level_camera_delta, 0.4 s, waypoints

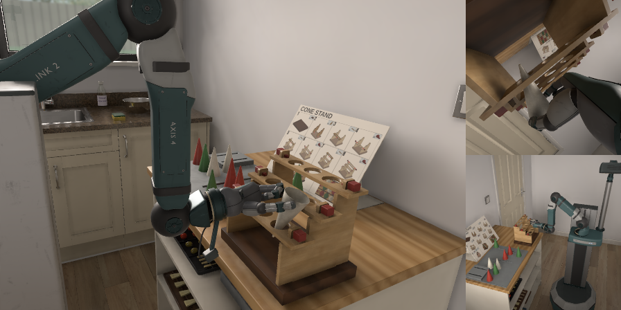R 127 279 599, 92 -20 -33, 33 0 94, 29, tips 15 16 124, 15 77 125, 7 44 71. Base. Camera 473, 1 31 95, 100 -4 0

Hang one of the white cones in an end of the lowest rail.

R488492504503498507497t500501500i500499500m500500500 B500500500
